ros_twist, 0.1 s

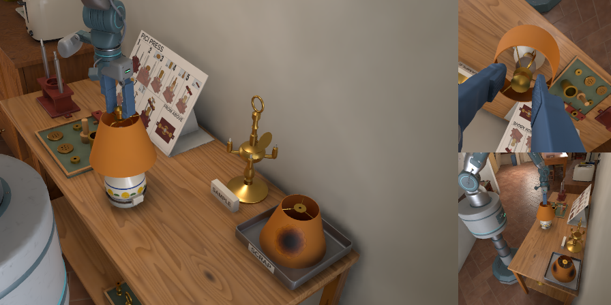R 515 194 299, 0 0 -100, -11 99 0, 42. Base. Camera -142 -660 948, 65 47 -59, 62 -78 7

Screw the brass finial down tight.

twist: {linear: {x: -0.035, y: -0.021, z: 0.003}, angular: {x: -0.01, y: 0.04, z: 2.10}}
gripper: {position: 0.042}
cmd_vel: {linear: {x: 0.000, y: 0.000}, angular: {z: 0.00}}
